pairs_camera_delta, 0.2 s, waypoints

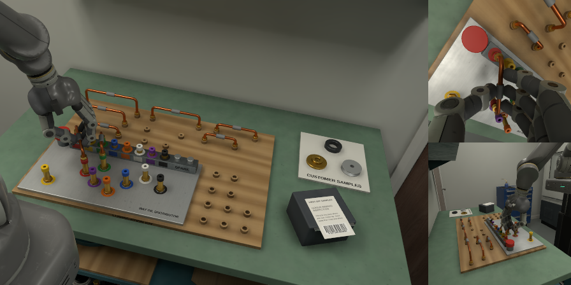R -347 -20 970, 14 68 72, 90 -39 18, 8, tips 0 -16 176, 30 13 178, 0 15 178, -30 12 178. Base. Camera 758, 9 -75 -65

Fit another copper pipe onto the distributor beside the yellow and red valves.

position x=+0 y=+1 z=+1 grip=-1 thumb thumb_x=+0 thumb_y=-1 thumb_z=+0 index index_x=+0 index_y=+1 index_z=+0 middle middle_x=+0 middle_y=+1 middle_z=+0 ring ring_x=+0 ring_y=+1 ring_z=+0 | base forward=+1 left=+0 turn_left=+0.0
